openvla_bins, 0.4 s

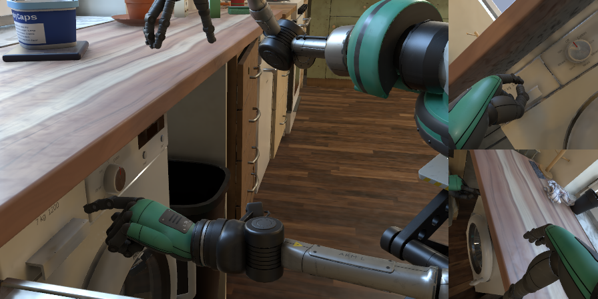R -75 -208 902, 0 93 36, -85 19 -49, 96, tips 15 -12 123, 21 106 124, 4 106 125, -13 107 122, -28 104 102. L -156 140 676, -75 52 41, 61 78 12, 0, tips 33 -78 94, 29 -112 120, 6 -40 64, -10 -38 58, -22 -38 55. Camera 1120, 0 -93 -36

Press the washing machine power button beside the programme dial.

128 128 127 128 128 128 255 128 128 128 128 128 128 128 128 128 128 128 128 128 128 128 161 112 194 128 141 131 0 128 128 128 128 129 129 128 128 128 128 128 128 128 128 128
